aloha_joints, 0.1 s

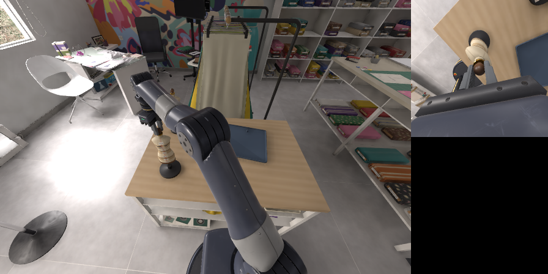R joints -45 52 35 0 94 152, 489 426 1077, 0 -1 -100, 95 -30 0, 24. Torso joints 507. Base. Head 6 45. Camera 22 163 1534, 70 7 -71, 10 -100 0
[-0.783, 0.903, 0.606, -0.005, 1.638, 2.658, 0.22, 0.507, 0.000, 0.000, 0.000, 0.098, 0.794]

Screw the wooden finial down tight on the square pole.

[-0.783, 0.904, 0.607, -0.005, 1.637, 2.658, 0.45, 0.507, 0.000, 0.000, 0.000, 0.098, 0.794]
